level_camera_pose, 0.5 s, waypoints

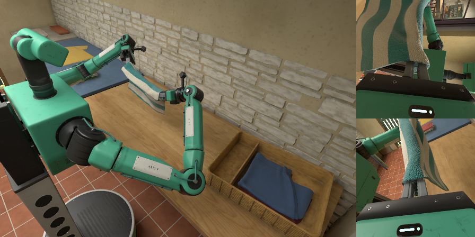R -70 566 909, -76 37 54, 64 28 71, 9. L -250 512 1085, 17 38 -91, -17 -90 -41, 8. Base. Camera 915, 2 62 79, 100 -4 0
R483642477424537554564528571009 L438628521517538409483410459008 B500500500

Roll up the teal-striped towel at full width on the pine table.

R483644477436540566572499570005 L438631522521553418462427443000
